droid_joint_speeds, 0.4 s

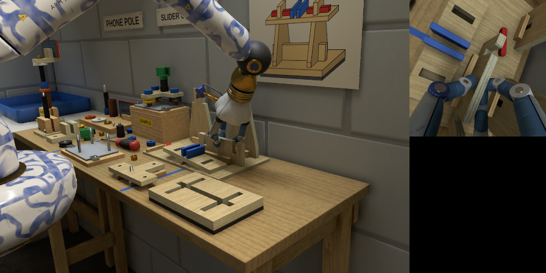R joints 10 52 -6 80 41 63 -43, 600 2 60, 2 53 -85, 100 6 6, 9, tips 0 -10 147, 7 13 146, -8 12 146. Torso joints 516. Base. Camera 35 -722 331, 56 78 -27, 81 -59 -5

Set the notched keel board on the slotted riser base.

[0.00, -0.12, -0.02, 0.00, -0.04, 0.10, 0.07, 1.00, 0.000, 0.000, 0.000, 0.000, 0.000, 0.000, 0.000, 0.000, 0.000, 0.000, 0.000, 0.000, 0.000]
